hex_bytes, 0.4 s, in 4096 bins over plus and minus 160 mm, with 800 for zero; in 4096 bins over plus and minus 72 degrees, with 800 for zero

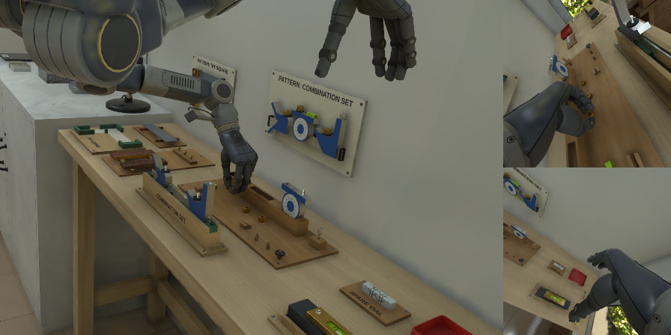R 151 93 680, 0 100 0, 83 0 56, 96, tips 15 -12 123, 21 106 124, 4 106 125, -13 107 122, -28 104 102. L 10 491 1180, 0 100 0, -65 0 76, 11, tips 15 -35 124, 23 -61 125, 6 -60 125, -10 -40 60, -21 -40 54. Base. Camera 534, 4 34 94, 99 -12 0

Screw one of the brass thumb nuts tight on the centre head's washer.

8067FD7FD8008008000008008008008008008008008008008008008008008008009A48D16CB7F87FF4FFFFF8008008008008008008008008007F57EB7D97FA7ED7D9800800800
